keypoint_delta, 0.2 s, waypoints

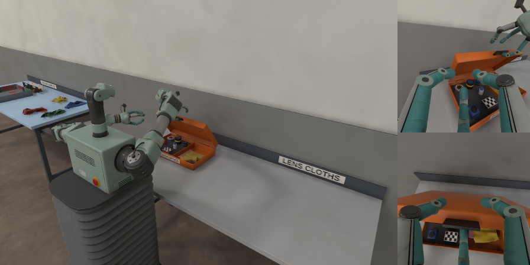R -120 654 1666, 37 69 62, 57 36 -74, 74, tips 0 -45 146, 39 22 146, -39 23 146. L -390 698 1716, 89 5 45, 40 -56 -73, 38, tips 0 27 147, 23 -13 147, -23 -14 147. Base. Camera 966, 0 43 90, 100 -1 0

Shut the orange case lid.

R492510489502503497497499504t500500500i500500500m500500500 L480494500504505491501512497t500500500i500500500m500500500 B500500500
